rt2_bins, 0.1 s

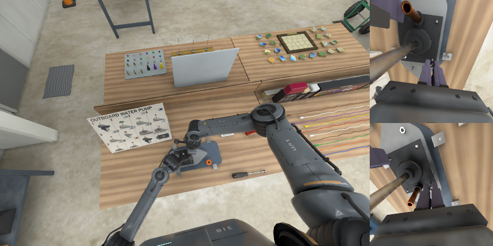R 358 -77 103, -3 4 -100, 98 -19 -4, 9. L 286 25 103, 3 -4 -100, -99 10 -3, 9. Base. Head -12 69. Camera 215 -11 967, 35 -7 -93, -20 -98 0

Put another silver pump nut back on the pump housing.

0 128 128 128 128 128 128 238 128 128 128 128 128 128 238 128 128 128 128 128
